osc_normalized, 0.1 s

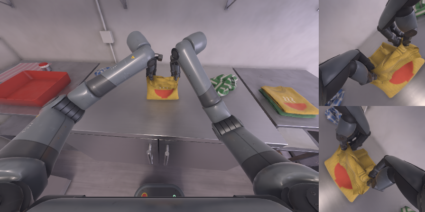R 663 -89 131, -6 -2 -100, 94 34 -7, 1, tips 16 34 124, 24 51 125, 6 54 126, -13 48 121. L 665 43 132, -6 1 -100, -97 24 6, 3, tips 17 -35 124, 24 -55 125, 6 -54 125, -13 -48 121. Base. Head 0 49. Camera 129 0 483, 66 0 -75, 0 -100 0

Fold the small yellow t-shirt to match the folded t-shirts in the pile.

[0.063, 0.002, -0.039, -0.006, 0.004, 0.003, 1.00, 0.000, 0.000, 0.000, 0.000, 0.000, 0.000, 0.000, 0.000, 0.000, 0.000, 0.000, 0.000, 0.063, 0.004, -0.041, -0.003, 0.005, 0.000, 1.00, 0.000, 0.000, 0.000, 0.000, 0.000, 0.000, 0.000, 0.000, 0.000, 0.000, 0.000, 0.000, 0.000, 0.000, 0.000, 0.000, 0.000]
